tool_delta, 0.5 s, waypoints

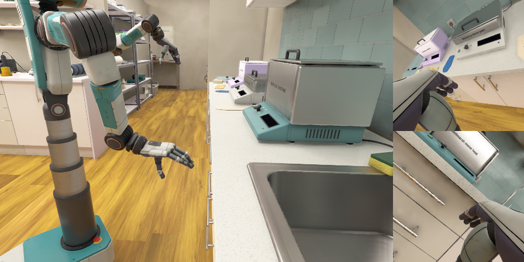R -63 384 692, 47 88 -2, 88 -47 -4, 93, tips 15 -10 122, 21 103 119, 4 105 123, -13 105 119, -28 102 98. L -143 63 1308, 0 100 0, -79 0 -62, 93, tips 15 10 122, 21 -103 119, 4 -105 123, -13 -106 119, -28 -102 98. Camera 424, 1 33 94, 100 -2 0

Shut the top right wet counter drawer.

done
